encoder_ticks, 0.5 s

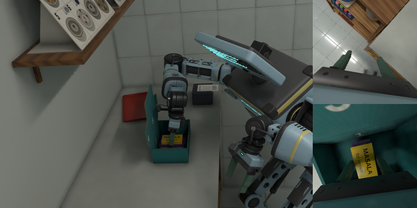R joints 133 47 -100 124 83 -87 104, 463 -209 874, 19 -10 -98, -46 -89 0, 65. L joints 151 73 -95 136 90 -88 62, 431 302 994, 41 0 -91, -1 -100 0, 77. Torso joints 332. Base. Camera 935 1164 1862, -26 -84 -48, -93 35 -11
3563,2588,909,3463,2989,1054,3232,65,3763,2878,966,3591,3073,1045,2757,77,332,0,0,2048

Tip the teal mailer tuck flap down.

3623,2592,927,3460,3052,1029,3213,72,3762,2879,965,3592,3071,1046,2757,77,332,0,0,2048
